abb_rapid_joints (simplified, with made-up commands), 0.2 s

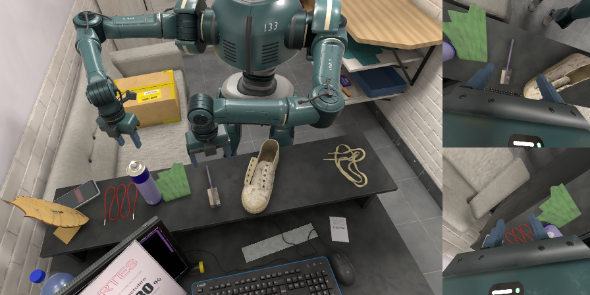R joints 116 66 -119 106 -81 82 -143, 433 -341 121, 0 1 -100, 0 100 1, 50. L joints 85 2 -81 80 -96 98 -77, 446 -61 118, -1 1 -100, -44 90 1, 92. Torso joints 486. Base. Camera 892 139 785, -58 -21 -79, -23 97 -9
T_ROB_R: MoveAbsJ [116.1,66.0,-119.0,106.0,-81.2,82.3,-143.2], v10, fine, tool0;
T_ROB_R: g_MoveTo 49.9;
T_ROB_L: MoveAbsJ [85.1,2.4,-81.0,79.6,-95.8,98.2,-77.4], v10, fine, tool0;
T_ROB_L: g_MoveTo 91.9;
Set_torso [486.3];
Set_base [0.0,0.0,0.0];

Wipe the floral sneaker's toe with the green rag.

T_ROB_R: MoveAbsJ [116.3,65.9,-118.9,106.4,-81.2,82.4,-142.8], v20, fine, tool0;
T_ROB_L: MoveAbsJ [85.1,2.9,-80.9,80.2,-95.8,98.2,-77.3], v20, fine, tool0;
Set_base [-2.1,4.3,0.1];
